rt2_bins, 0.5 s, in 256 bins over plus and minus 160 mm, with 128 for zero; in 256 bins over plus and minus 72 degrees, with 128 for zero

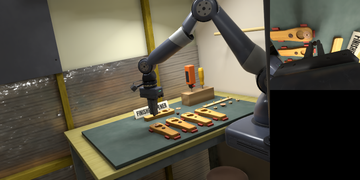R 441 320 89, 1 0 -100, 96 27 1, 15. Base. Camera -534 847 437, 89 -41 -20, -44 -88 -15

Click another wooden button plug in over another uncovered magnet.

0 78 43 128 128 128 128 233 128 128 128
